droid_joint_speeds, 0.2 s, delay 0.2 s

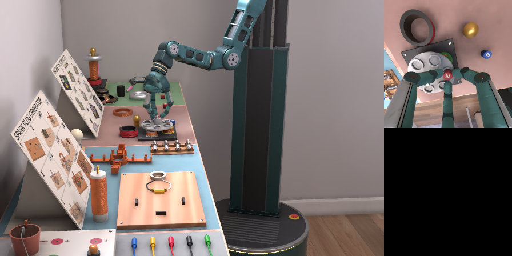R joints 46 20 89 14 -71 160, 429 -322 868, 0 0 -100, -90 43 0, 23, tips 0 -20 151, 17 10 151, -17 10 151. Torso joints 720. Base. Camera 2322 259 1470, -92 -22 -31, -23 97 1

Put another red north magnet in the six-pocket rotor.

[0.39, -0.57, 0.92, 0.26, 0.08, -0.37, 0.79, 0.000, 0.000, 0.000, 0.000, 0.000, 0.000, 0.000, 0.000, 0.000, 0.000, 0.000, 0.000, 0.00]
